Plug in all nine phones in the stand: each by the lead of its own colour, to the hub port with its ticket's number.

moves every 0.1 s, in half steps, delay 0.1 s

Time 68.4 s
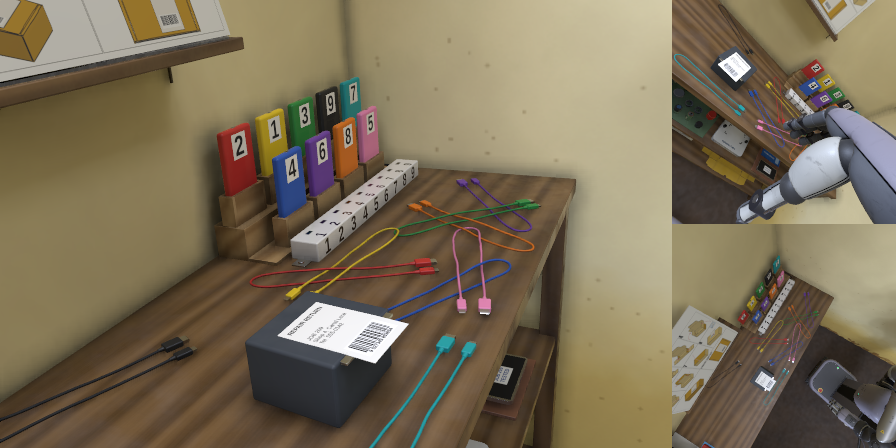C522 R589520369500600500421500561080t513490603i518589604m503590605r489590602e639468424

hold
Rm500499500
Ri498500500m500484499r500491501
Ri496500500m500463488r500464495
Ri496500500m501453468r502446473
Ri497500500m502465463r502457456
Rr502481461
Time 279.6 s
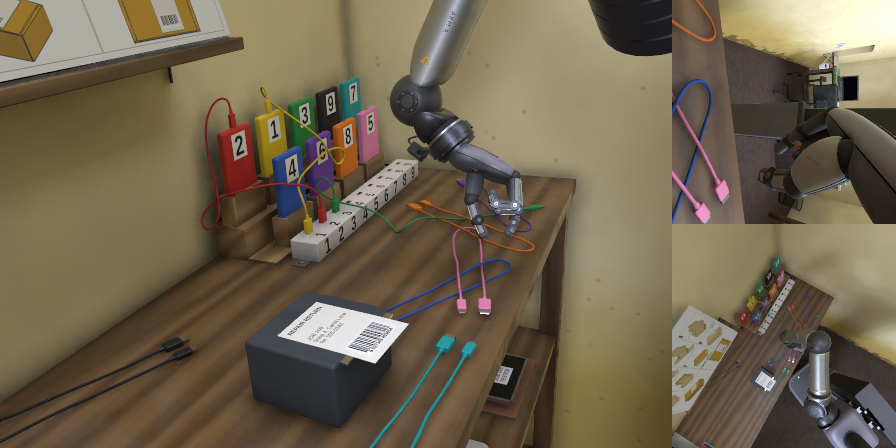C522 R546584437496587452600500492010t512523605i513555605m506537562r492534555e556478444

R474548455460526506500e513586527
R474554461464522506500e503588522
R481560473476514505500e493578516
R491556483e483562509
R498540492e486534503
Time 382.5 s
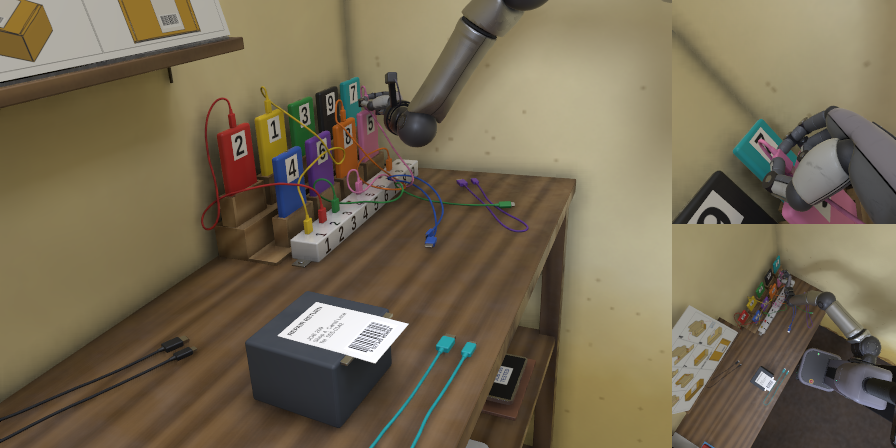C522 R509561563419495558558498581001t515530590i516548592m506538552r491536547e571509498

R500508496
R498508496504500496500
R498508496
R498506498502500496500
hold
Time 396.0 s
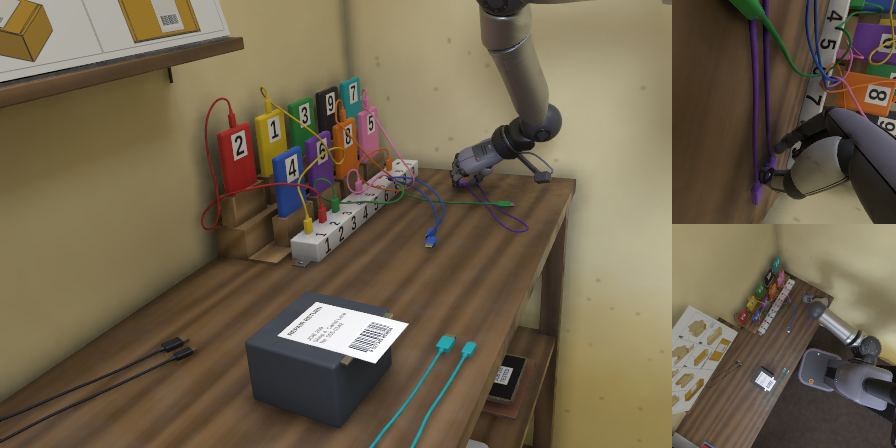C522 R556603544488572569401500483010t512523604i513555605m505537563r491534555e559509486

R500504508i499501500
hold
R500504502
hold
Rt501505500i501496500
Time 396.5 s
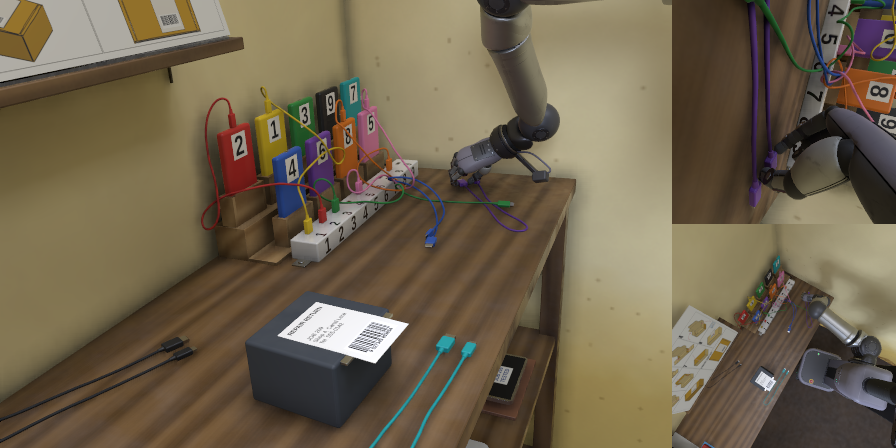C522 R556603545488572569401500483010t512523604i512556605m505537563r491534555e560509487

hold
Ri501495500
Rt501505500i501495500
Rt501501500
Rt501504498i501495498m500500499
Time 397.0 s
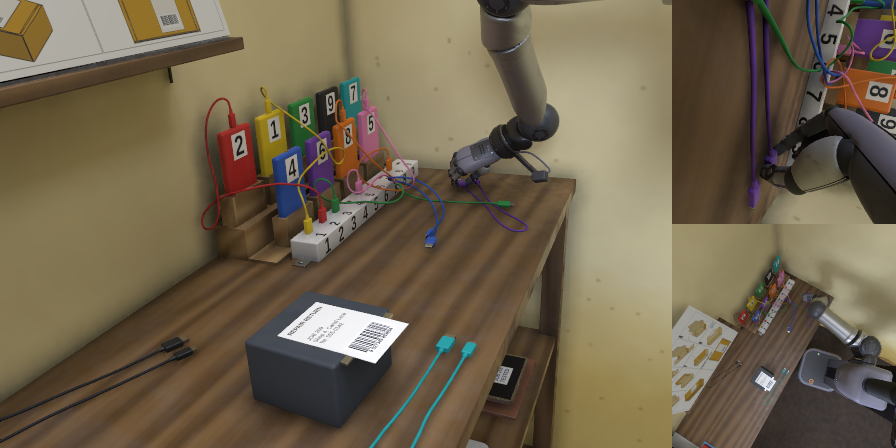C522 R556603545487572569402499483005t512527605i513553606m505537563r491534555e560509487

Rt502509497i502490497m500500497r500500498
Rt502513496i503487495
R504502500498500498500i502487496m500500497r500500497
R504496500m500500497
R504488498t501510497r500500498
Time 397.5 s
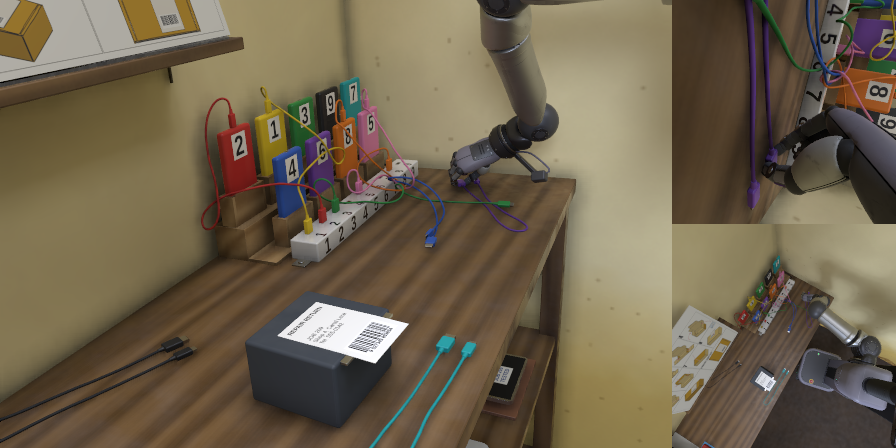C522 R555603545487572568402499482003t512529604i513553605m505537559r491534553e560509487

R502478498m500500497r500500498
R500468498t501509497i502489496r500500498
R500460498t500505498i501493498m500500497r500500498
R500466498t500504499i501494499r500501498
R500476498i501495499
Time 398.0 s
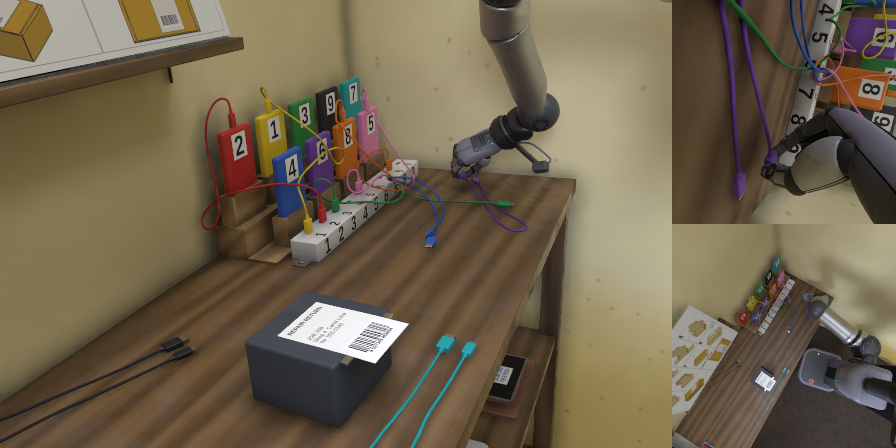C522 R556598546488572568402500483004t512527604i513552605m505537555r491534550e559506487

Rt501506499r500501499
Rm500500501
hold
hold
hold
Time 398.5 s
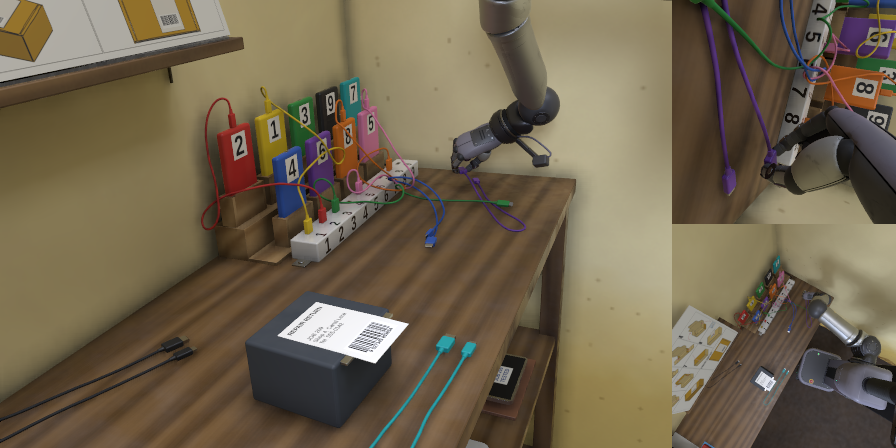C522 R556596545488572568402500483004t512528605i513552606m506537555r491535549e559503486

hold
hold
hold
hold
hold
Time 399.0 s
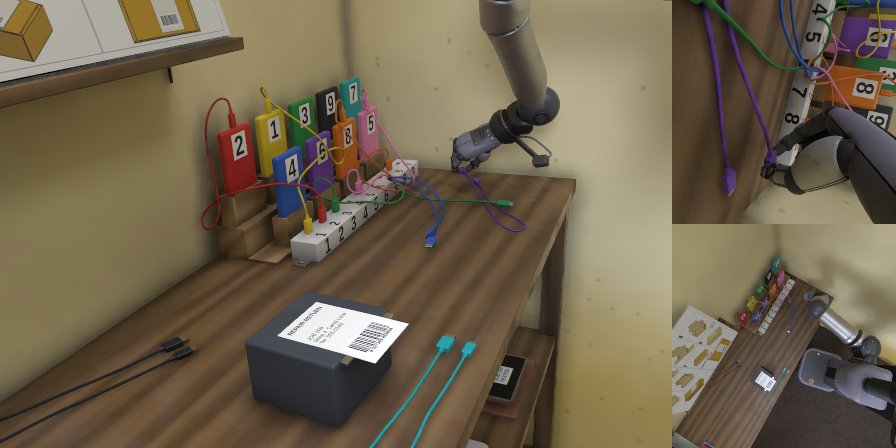C522 R556596545488572568402500483004t512528605i513552606m506537555r491535549e559503486

hold
R498470498498504500500t501507498i501493498e493478488
R496444498494510500500t501508497i501492497m500500499
R490430497486520499500t501509497i501491497r500501499
R486434495478530499500m500501498
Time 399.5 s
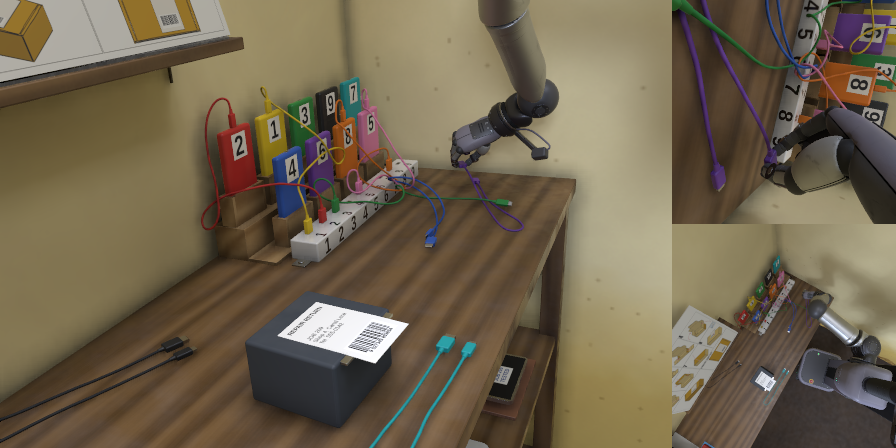C522 R555592545490574567401500485004t512528604i513552605m506537555r491535549e558500485

R482442495474538499500
R480448495472540500500
R478452495472540502500
R478454495472540504500
R478458493472540504500
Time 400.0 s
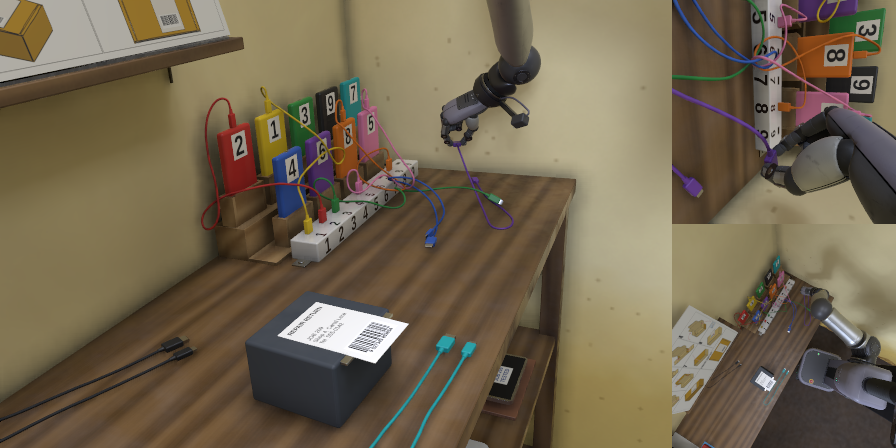C522 R552581544506585553401499511004t512528604i513552605m506538553r491536548e559484480

R476460493472540506500
R476462491473540509500
R474464491473540511500
R474468491473540511500
R473472489473540513500
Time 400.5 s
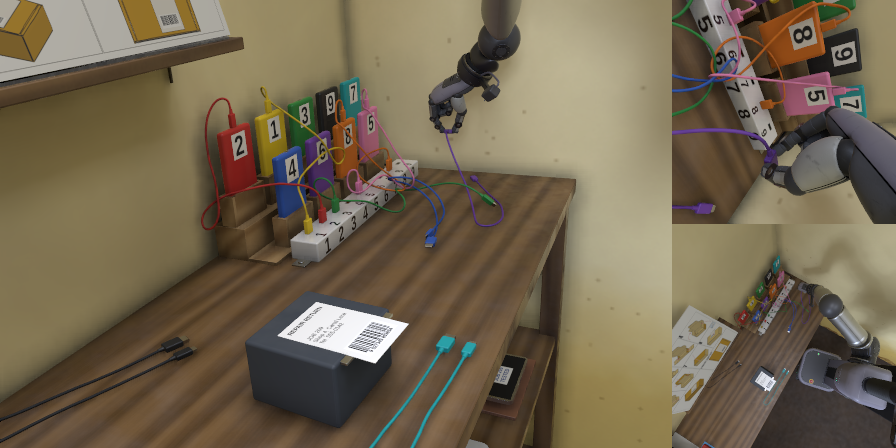C522 R548574542513594532408499539004t512528604i513552605m506538553r491536548e565472479

R475474487475540515500
R473476487477540517500
R473478485477540517500
R473480485479540519500
R473484483479540521500
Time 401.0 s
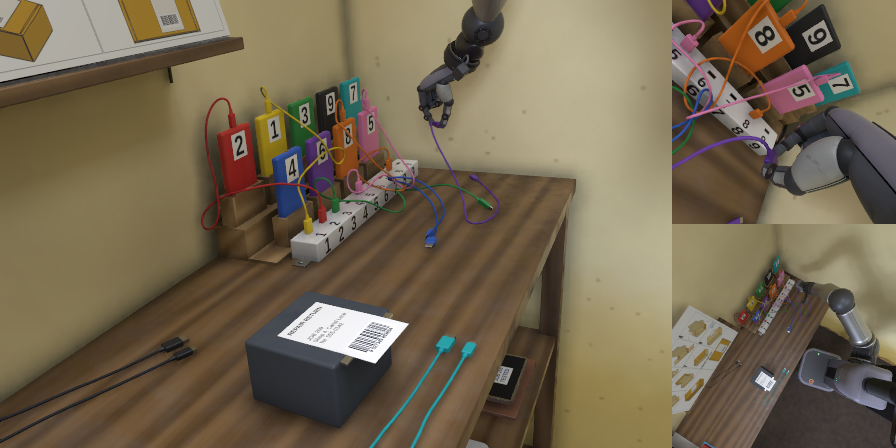C522 R542569539509599512423499564004t512528604i513552605m506538553r491536548e573465482

R473486483481540521500
R473486483483540523500
R473488483483540523500
R473490481485540525500
R473492481485540525500
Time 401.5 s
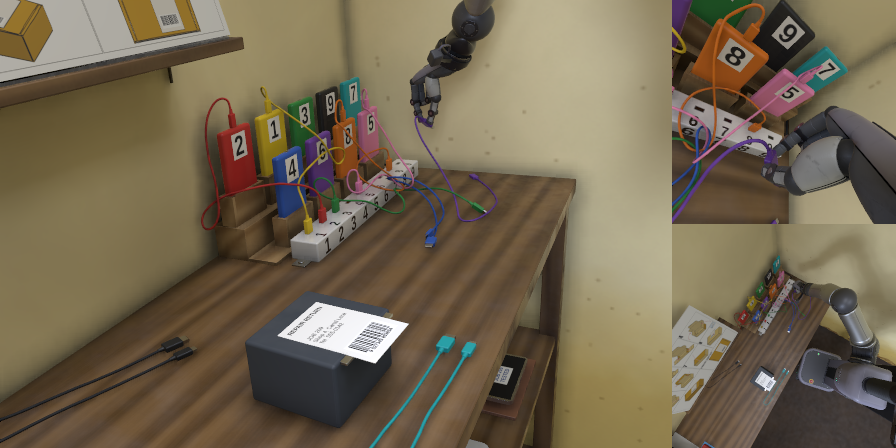C522 R536567536495600498444499583004t512528604i513552605m506538553r491536548e574463481

R473492479489540525500
R471492478489540525500
R471494478491540528500
R471494478492540528500
R473496479494542528500
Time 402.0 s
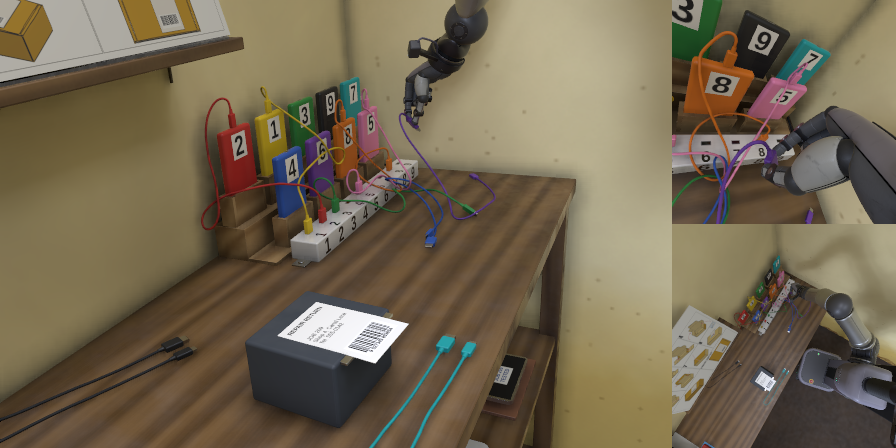C522 R529566532475597493470499595004t512528604i513552605m506538553r491536548e570463476

R471496478496542528500
R469498478498542528500
R467498478500540530500
R467502478500540530500
R467506478502540528500
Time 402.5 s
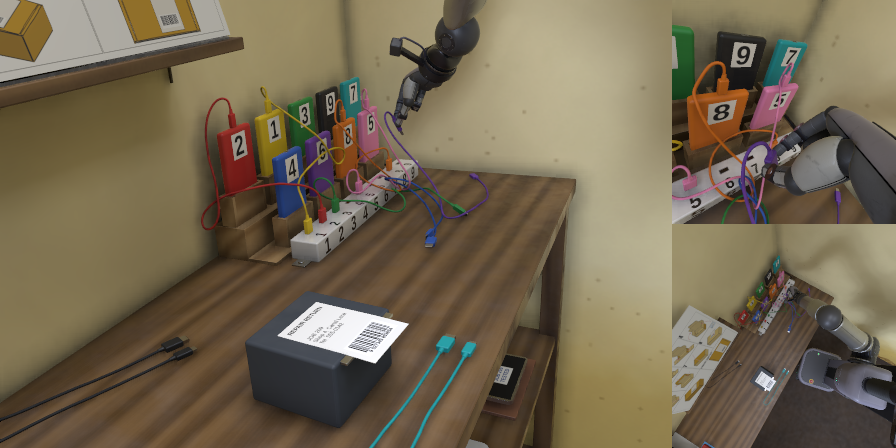C522 R522565528455589502500498600004t512528604i513552605m506538553r491536548e562466466

R465512482504540528500
R465518486506540528500
R466526492508540528500
R472534496511540527500
R478542501511542527500e460604430
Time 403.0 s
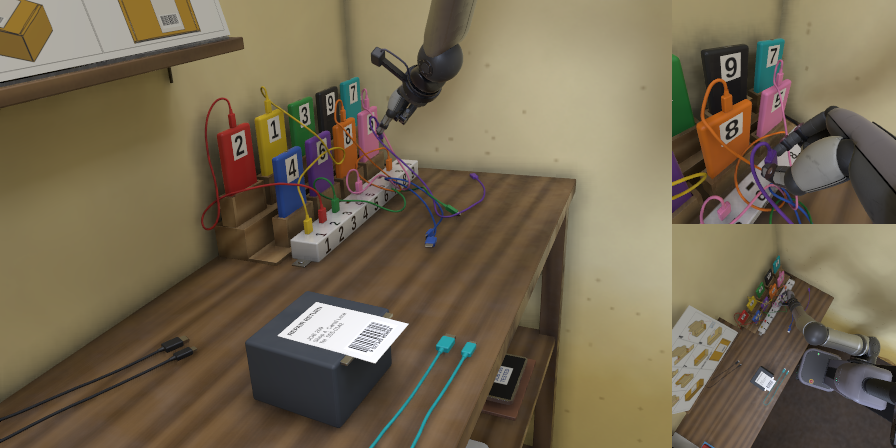C522 R515568526441578519528497596004t512528604i513552605m506538553r491536548e552477452

R482550503511540527500t502511497i501490497r500500499e469604446
R485564509509530521500t503513496i502488496e479592487
R489576515507518512500t503515495i502486495e488572529
R493576522504510506500t502509498i501491498m500500499e495556558
R495566522
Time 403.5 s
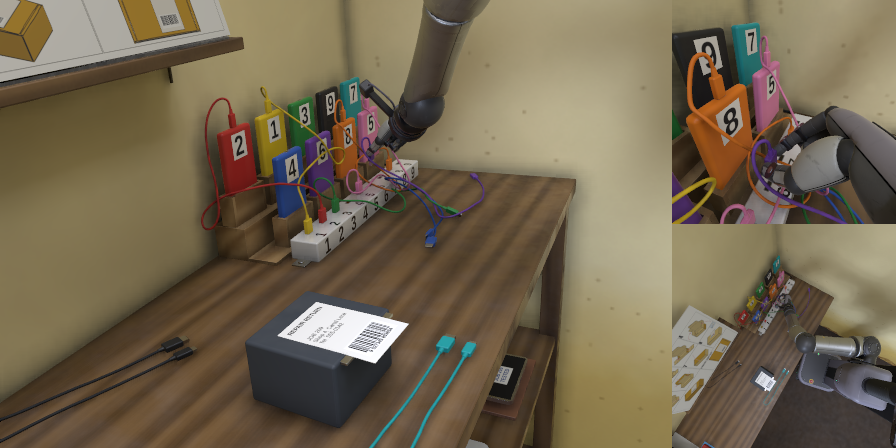C522 R511580529437568537549497587004t513528604i513552605m506538553r491536547e546496445

R497542514
Rt500509497
hold
hold
hold
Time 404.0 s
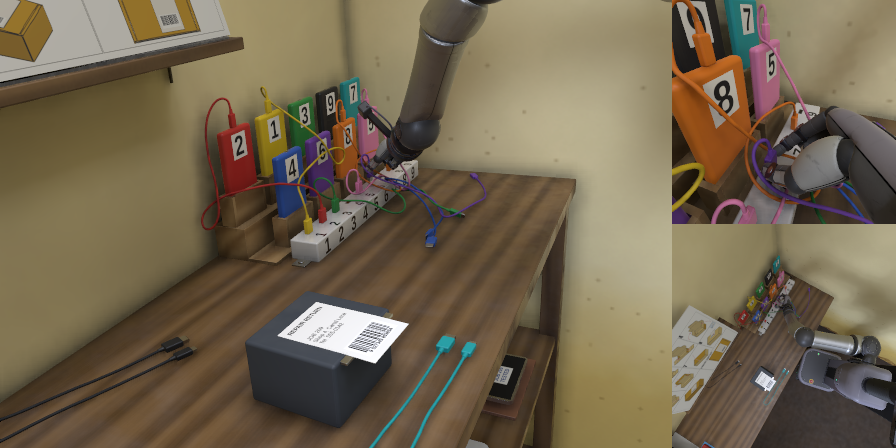C522 R510588531437567538550497587004t512528604i513552606m506538552r491536547e546502452

hold
hold
hold
hold
hold
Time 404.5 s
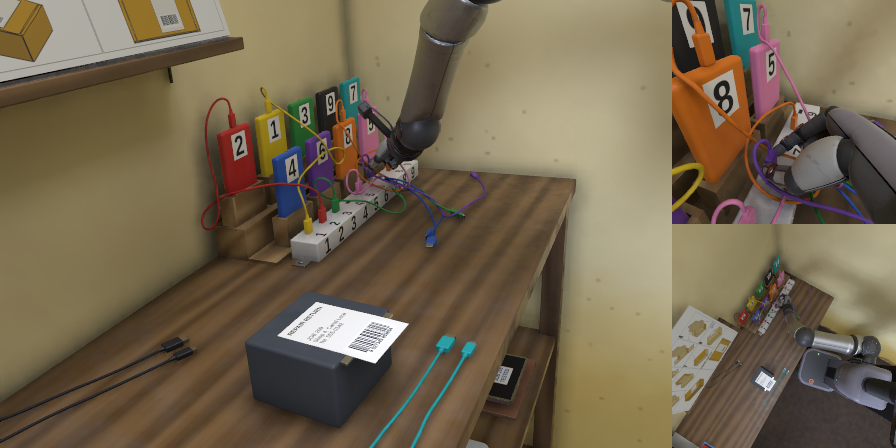C522 R510588531437567538550498587004t512528604i513552606m506538552r491536547e546502452

hold
hold
hold
hold
hold
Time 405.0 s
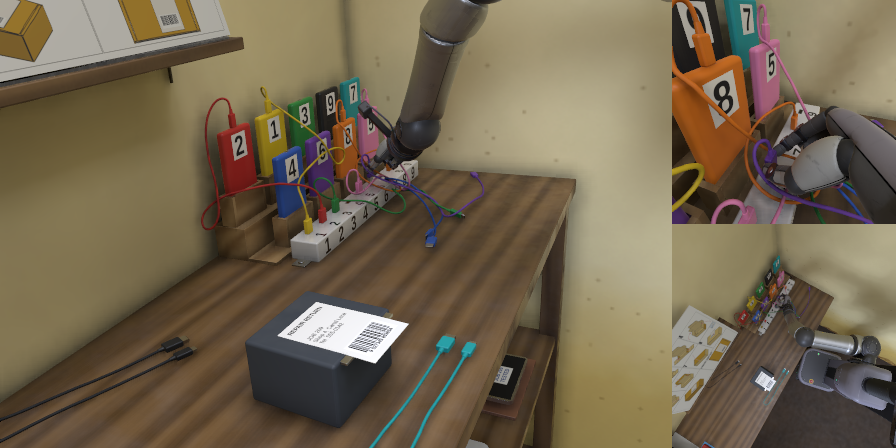C522 R510588531437567538550498587004t512528604i513552606m506538552r491536547e546502452

hold
hold
hold
hold
R500502498502502500500
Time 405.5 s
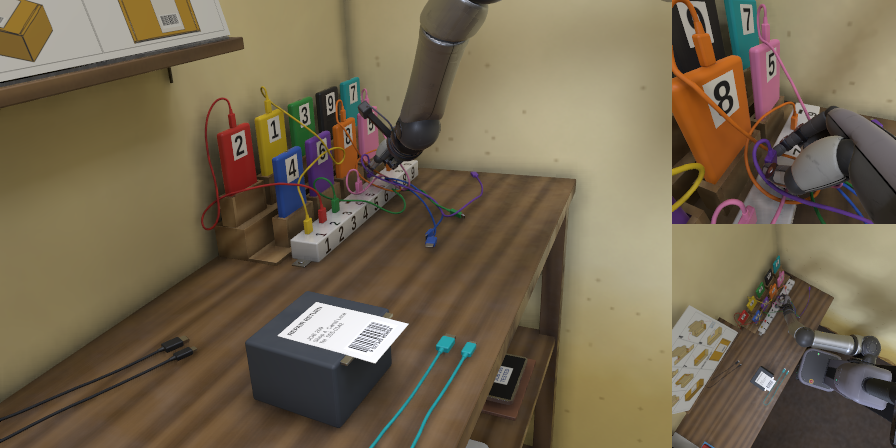C522 R510588531437567538550498587004t512528604i513552606m506538552r491536547e546502452

R498506498502502502500
R498508498
R500506498
R502506498
R502504498
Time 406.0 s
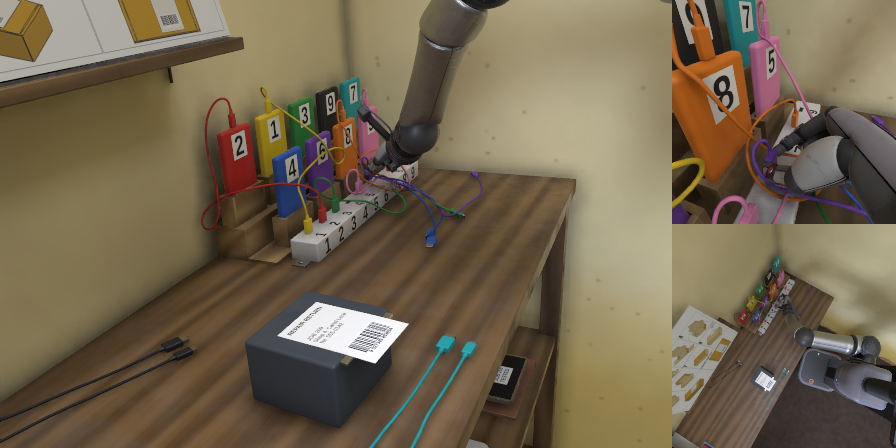C522 R510589531437567539551497586004t512528604i513552606m506538552r491536547e546504452

R500506498
R500506498
R500506498
R502506498t501510497i502489496
R500506498t501512497i502487496
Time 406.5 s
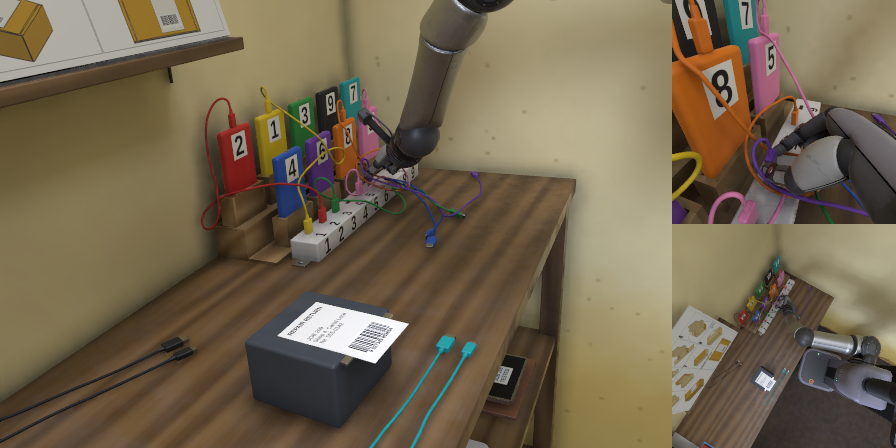C522 R510590531436566540551497586004t513528604i513552606m506538552r491536547e546505452

Rt501514496i502485495
Rt501516494i502484494
Rt501518493i503482493
Rt502519493i504480492
hold
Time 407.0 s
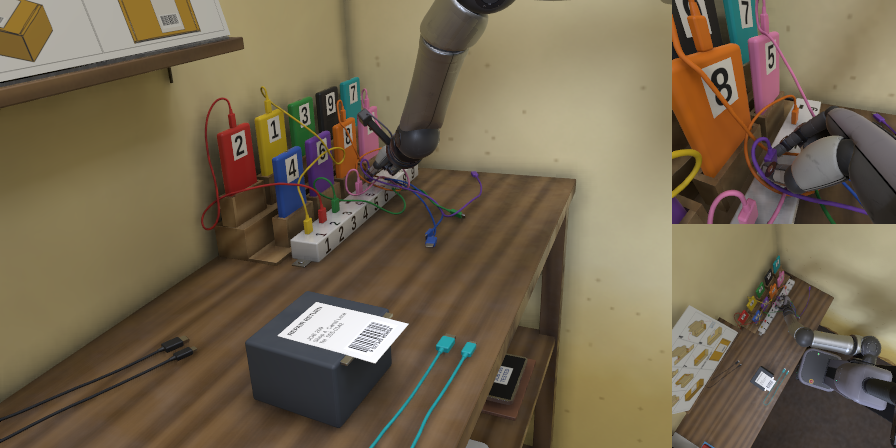C522 R510590531436566540551497586003t513529604i513552606m506538552r491536547e546505452

Rt503527487i504472486m500500501
Rt504532484i499470483
R504502502502502500500t504532483i499470482
R504508500i504468482
R502512500
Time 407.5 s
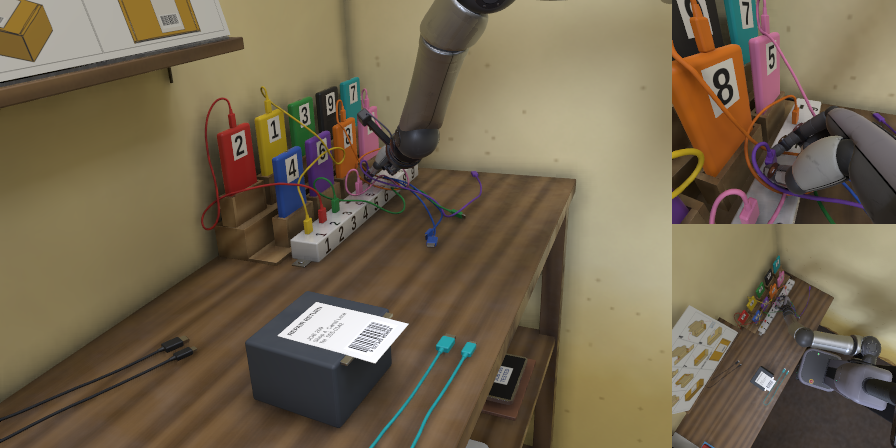C522 R510590531436566540551497586002t510529604i514550605m506538553r491536547e546505452

R502514500502500498500
R502516500502500498500
hold
hold
hold
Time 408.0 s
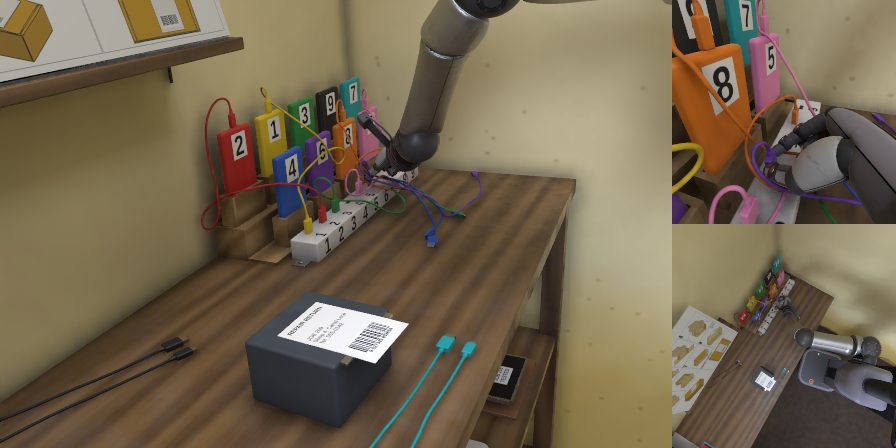C522 R510591531436565542551495586002t511529604i514550605m506538553r491536547e546506452

R500504500t506531485i505470484m500500499
R500496498t505528487i504473486
R500490498t505526489i504475488
R500486498t505524490i504476489
R500484498t505523491i504477490
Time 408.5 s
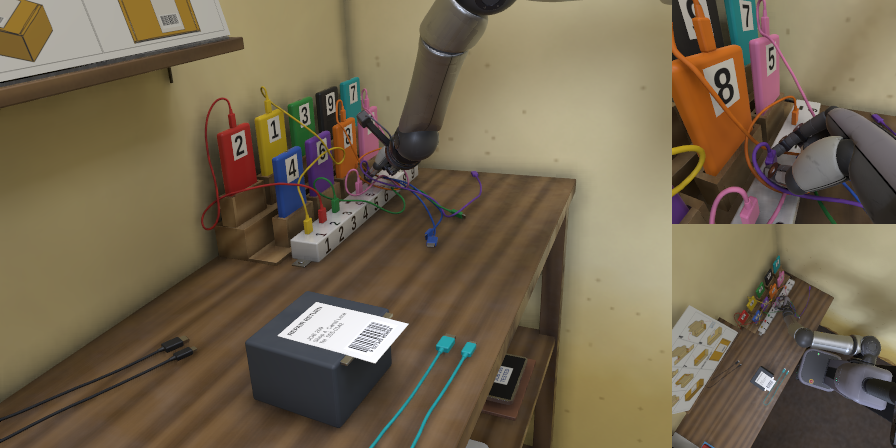C522 R510590531437566541551495586003t510529604i513551605m506538552r491536547e546505452

R500484498t504517494i503484494
R500486498t504511497i502489497
Ri502490497
Rt503511497
hold
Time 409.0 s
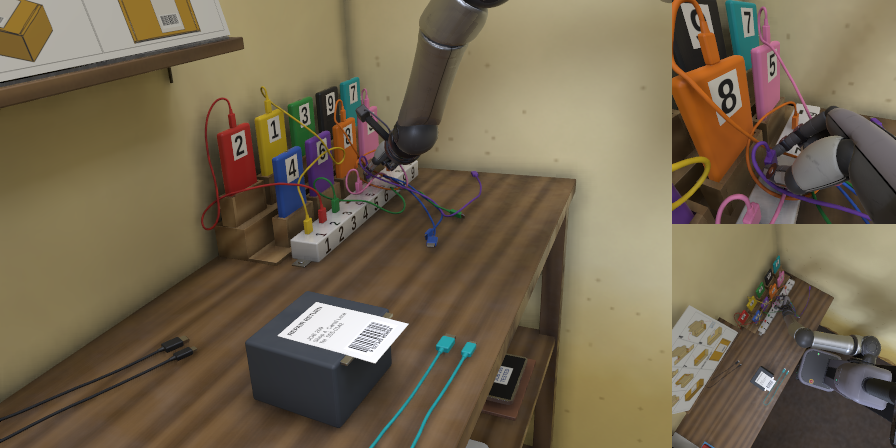C522 R509588531437566541551495586004t511528605i514551606m506538552r491536547e546503451

hold
R504500498495508510500
R506504500489514517500
R506506500489514517500
R504508500
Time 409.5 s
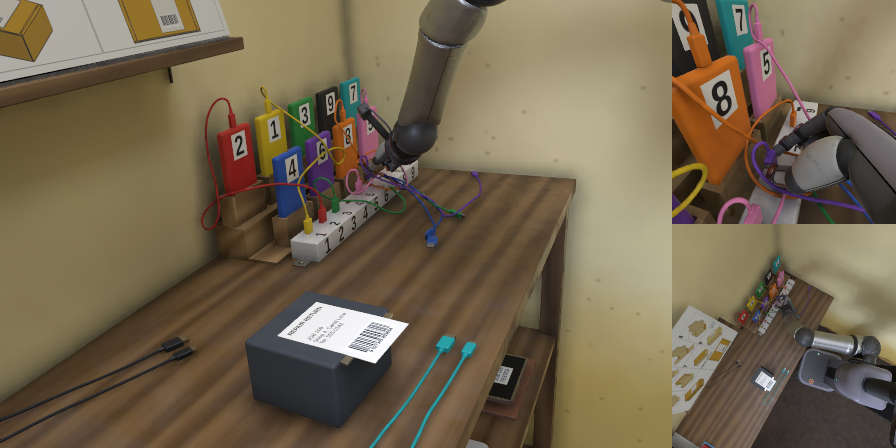C522 R510588531435564542555501583004t511528605i514551606m506538552r491536547e546503452

R502506498
R502506498
R502504498
R502506498
R500506498
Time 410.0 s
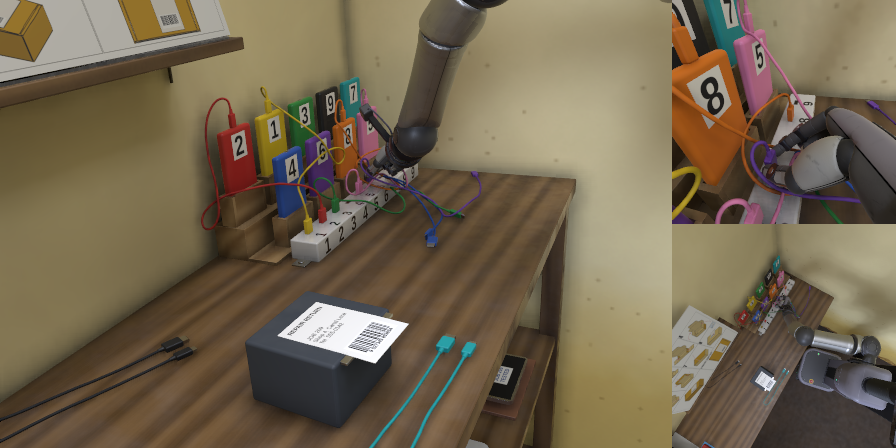C522 R510590531434563542557504582004t511528605i514551606m506538552r491536547e546503453

R500506498
Rt502512497i501489496
R500504498t502514496i501487495
Rt502516495i502485495
Rt502518494i502484494
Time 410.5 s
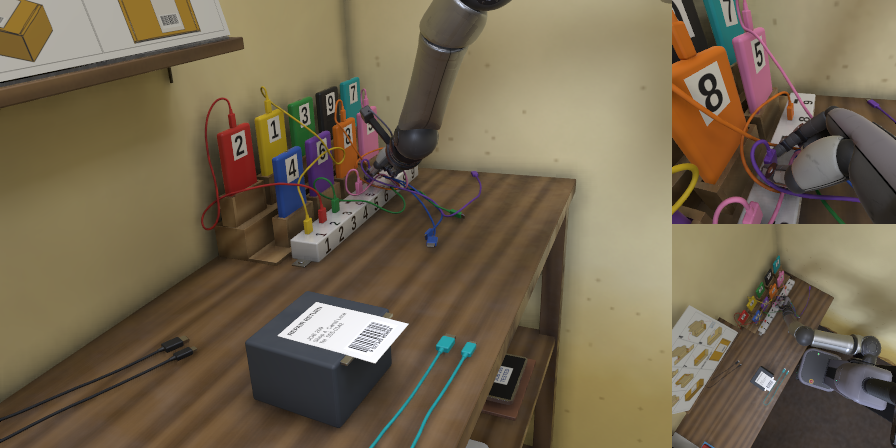C522 R510591531434562542557504582004t512528605i513551606m506538552r491536547e546504454

Rt502519493i503482493
Rt503521492i504480492
hold
R500502498500498500500t504529487i506472486m500500501
R498502498502498498500t505533483i507468482
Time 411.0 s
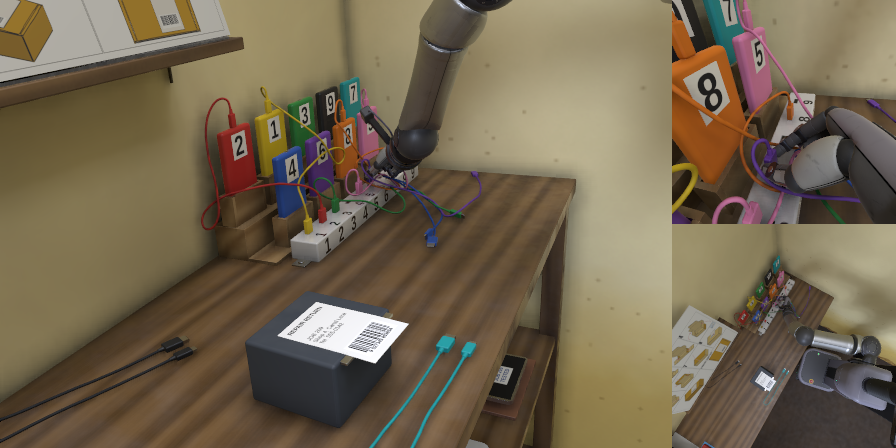C522 R510591531434562542557504582003t512528605i513551606m506538552r491536547e546504454

R498504496504496498500
R498508496506496496500t505533482
R498510496506496496500
R498512496504498496500
R498512496
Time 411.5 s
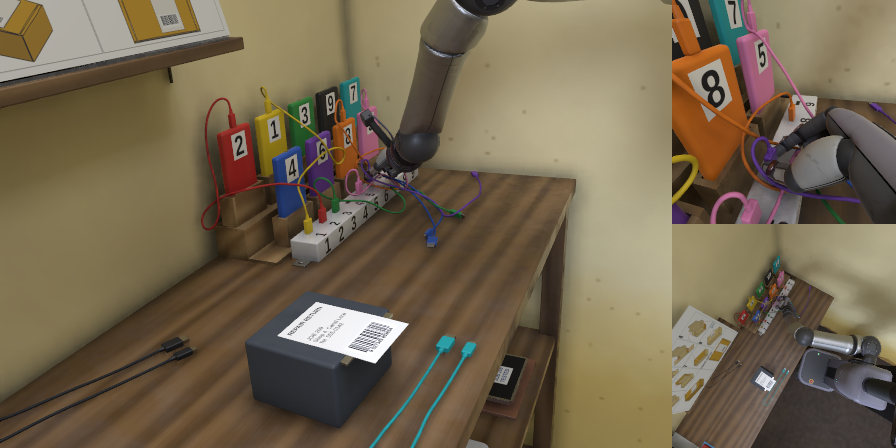C522 R510591531434562543555500583002t514530604i513551606m506538553r491536547e546506453

R498512496500500498500
hold
hold
R498510498
hold
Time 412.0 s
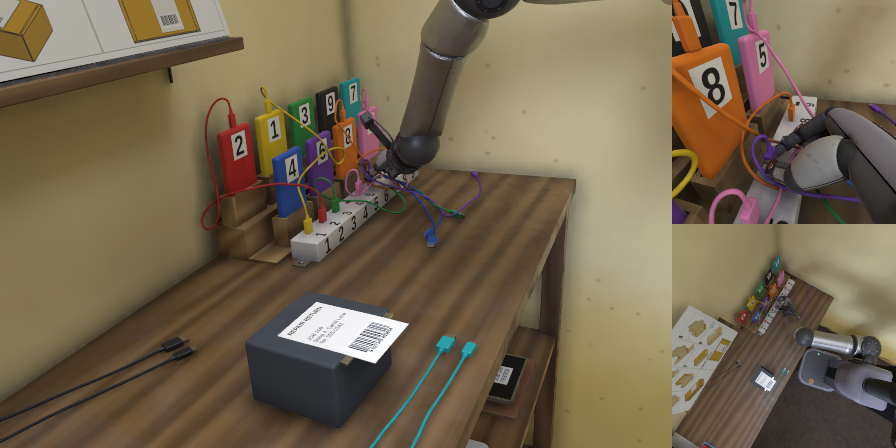C522 R510591531435562544555499583002t515530604i513552606m506538553r491536547e546507453

hold
hold
hold
hold
hold
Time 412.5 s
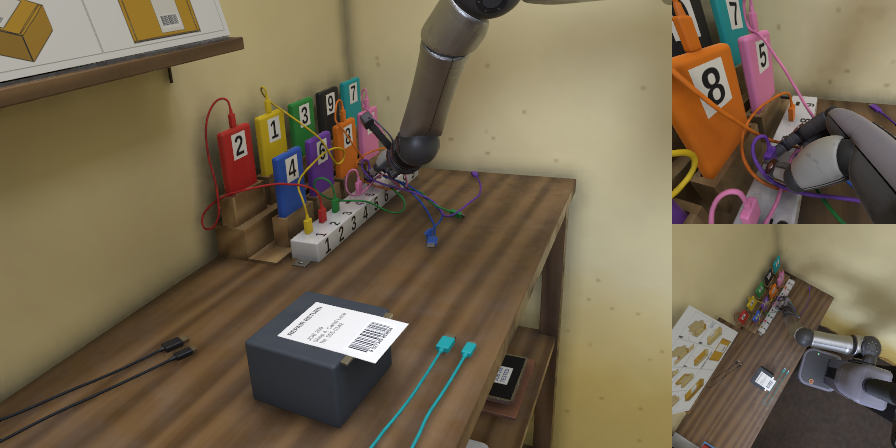C522 R510591531435562544555499583002t515530604i513552606m506538553r491536547e546507453

hold
hold
R498512498502498498500
R498512496504498496500
R496514496504496494500
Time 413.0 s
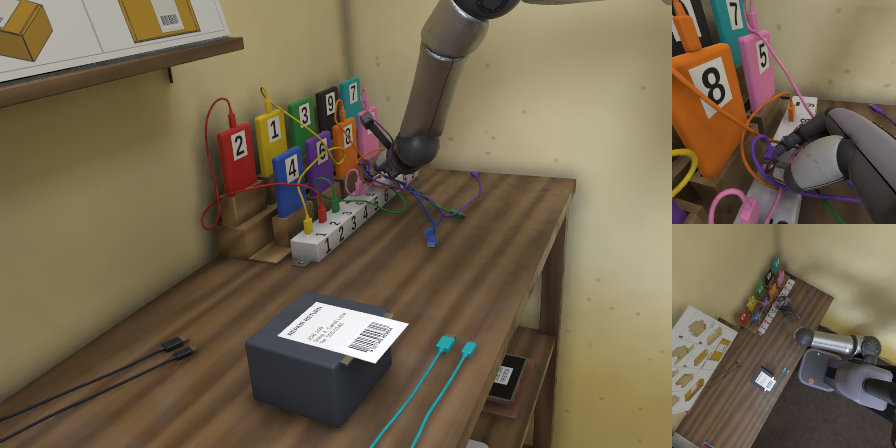C522 R510591531435562544555499584002t515530604i513552606m506538553r491536547e546507453

R496516496504496494500
R496516496507496490500
R494516496509498486500
R494516496505500486500
R494514498496500492500
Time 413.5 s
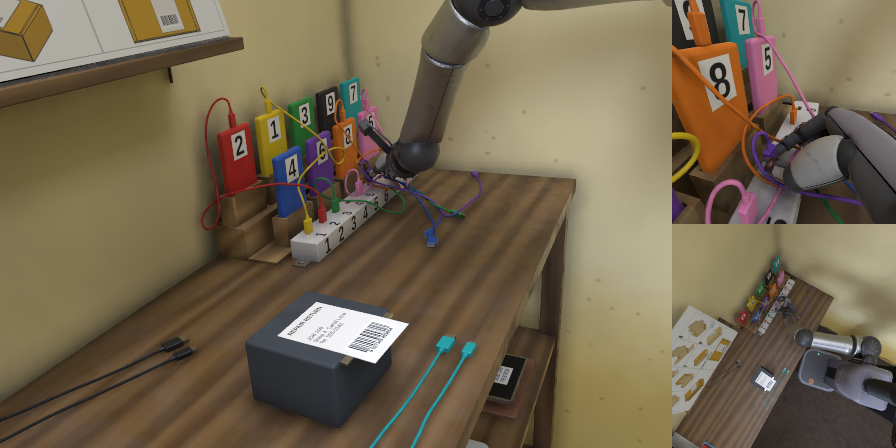C522 R510592531437562547553490584001t517531604i513552606m506538553r491536547e546509452

R498514498488500503500e500502500
R502514500483500513500
R504514498489500517500
R502514496497500514500
R500514494504500502500
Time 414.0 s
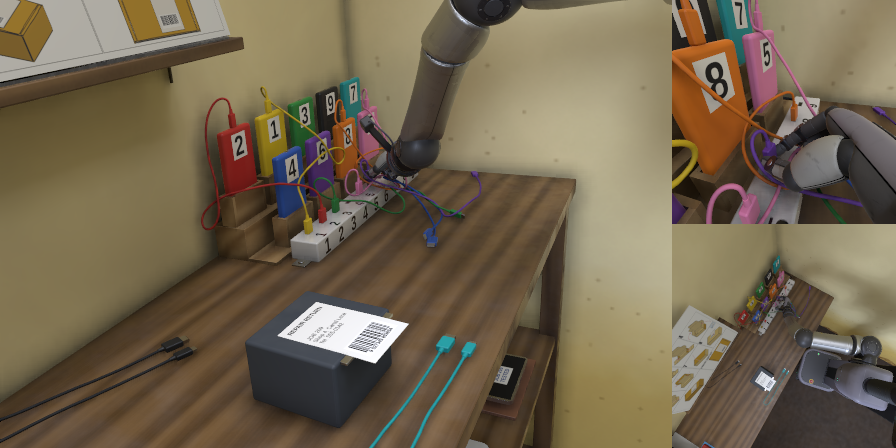C522 R510592531434561544553497585001t518532604i513553606m506538553r491536547e546509452

R496512494506500492500
R496512494505500488500
hold
hold
hold
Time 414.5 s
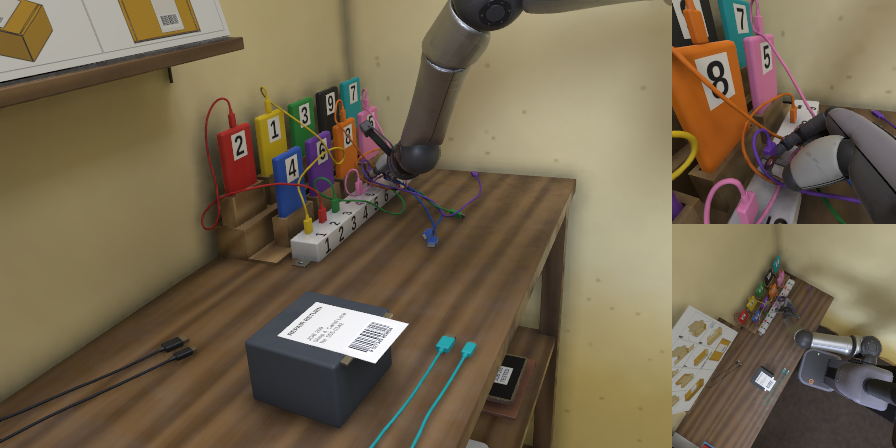C522 R510592531436561546553492584001t518532603i513553606m506538553r491536547e546510451

hold
Rt499530484i507465481
hold
hold
hold
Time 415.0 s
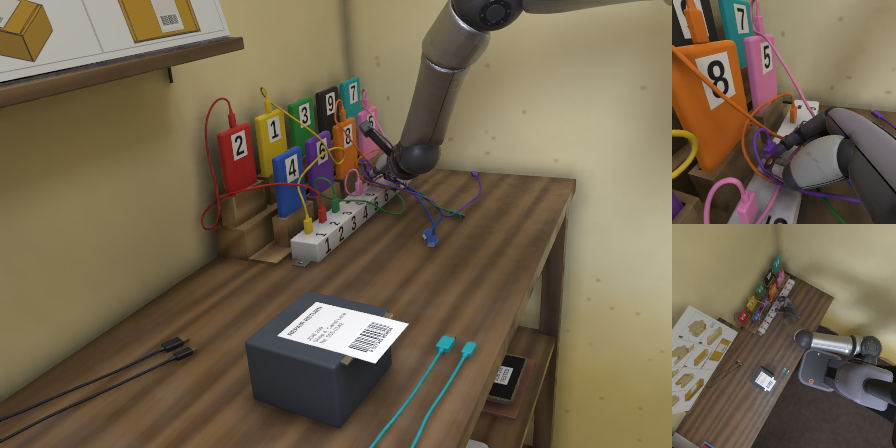C522 R510592531436561546553492584000t519533603i513554606m506538553r491536547e546510451

hold
hold
hold
hold
hold
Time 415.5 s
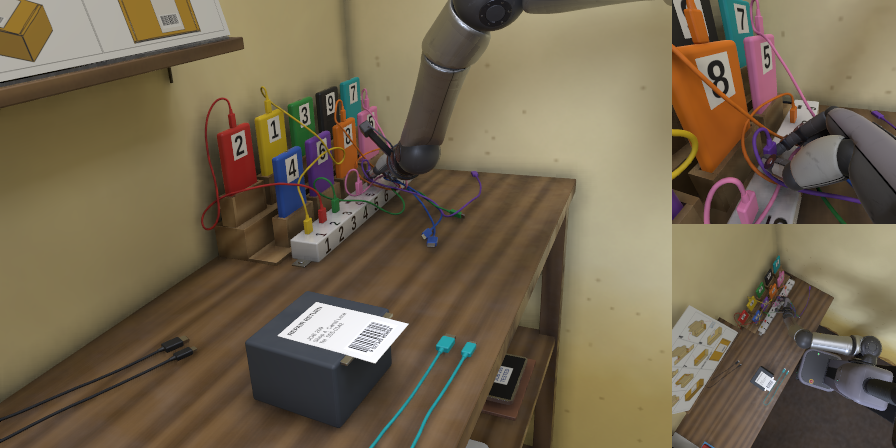C522 R510592531436561546553492584000t519533603i513554606m506538553r491536547e546510451

hold
hold
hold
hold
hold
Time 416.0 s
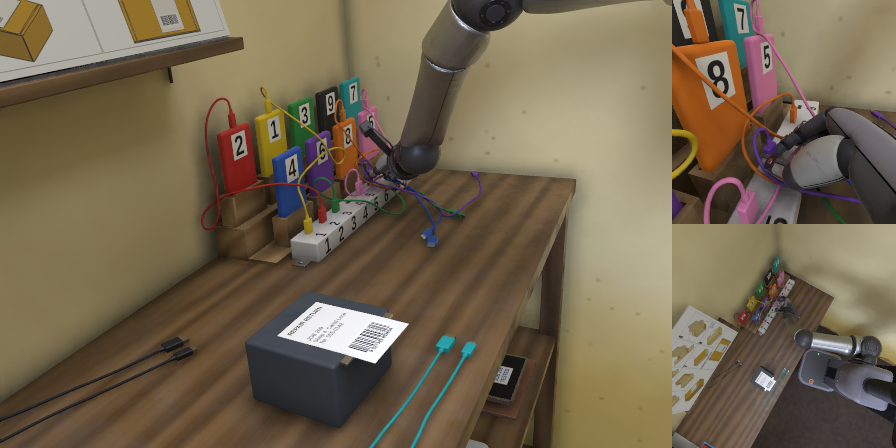C522 R510592531436561546553492584000t519533603i513554606m506538553r491536547e546510451

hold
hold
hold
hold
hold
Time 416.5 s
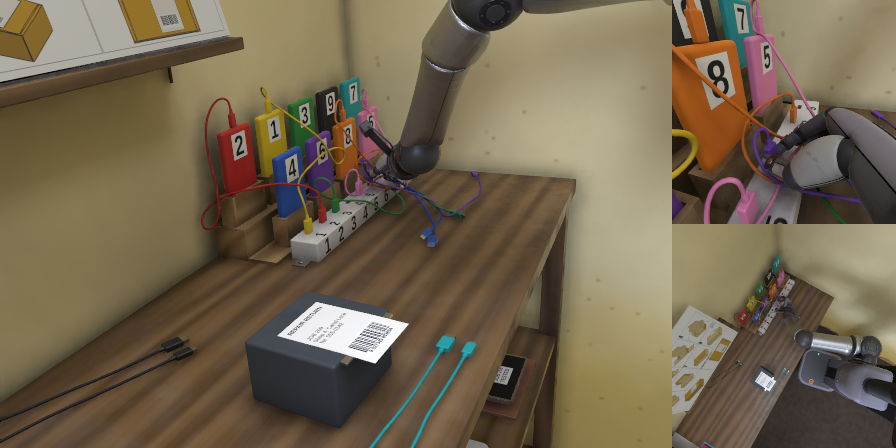C522 R510592531436561546553492584000t519533603i513554606m506538553r491536547e546510451

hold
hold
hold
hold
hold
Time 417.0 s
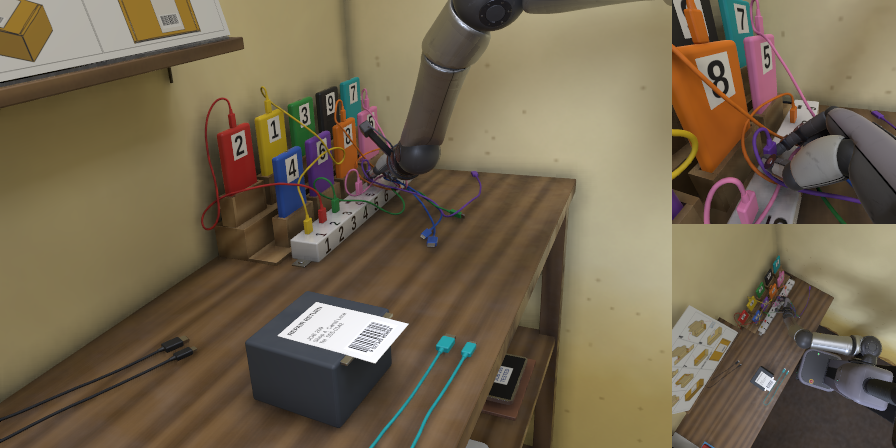C522 R510592531436561546553492584000t519533603i513554606m506538553r491536547e546510451

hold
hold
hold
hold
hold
